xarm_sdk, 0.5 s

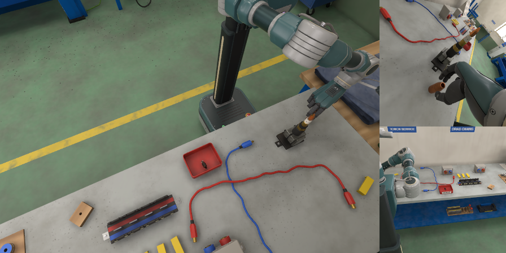R 486 36 882, 0 -1 -100, 19 -98 1, 33, tips 15 23 125, 24 71 125, 6 71 125, -10 40 66, -22 39 60. Base. Camera 669 -594 1608, -43 16 -89, 42 91 -3
arm.set_servo_cartesian([486.2, 35.7, 882.5, 179.4, 0.2, 10.9])
arm.set_gripper_position(290)
arm.move_thumb(15.2, 22.9, 124.7)
arm.move_index(23.5, 70.8, 125.3)
arm.move_middle(6.5, 70.5, 125.1)
arm.move_ring(-9.7, 40.3, 66.4)
arm.move_little(-21.6, 38.5, 59.9)
base.move(0.0, 0.0, 0.0)

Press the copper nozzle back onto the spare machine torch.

arm.set_servo_cartesian([486.6, 35.7, 867.7, 179.4, 0.1, 10.9])
arm.set_gripper_position(192)
arm.move_thumb(15.2, 25.0, 124.3)
arm.move_index(23.5, 61.2, 125.4)
arm.move_middle(6.5, 60.9, 125.1)
arm.move_ring(-9.7, 40.3, 66.8)
arm.move_little(-21.4, 38.6, 60.0)
base.move(0.0, -0.2, 0.0)
